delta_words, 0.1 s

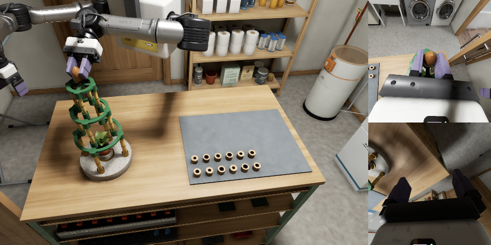R -638 601 728, 0 100 0, -92 0 40, 94. L -307 435 604, -11 45 -89, -99 0 13, 27. Base. Camera 882, 2 73 68, 100 -2 0

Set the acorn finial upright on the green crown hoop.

R right 0 L down 8 away 1 tipaway 1 close 27 B500500500
